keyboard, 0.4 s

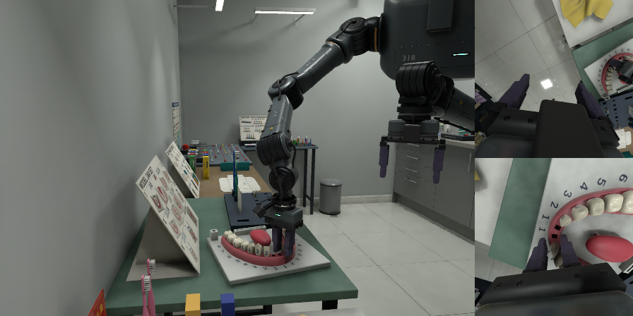R 125 411 823, 1 100 1, -73 0 68, 28. L 385 168 695, 0 100 0, -86 0 51, 94. Base. Camera 467, 0 18 98, 100 1 0

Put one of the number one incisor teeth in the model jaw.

R> r38 w4
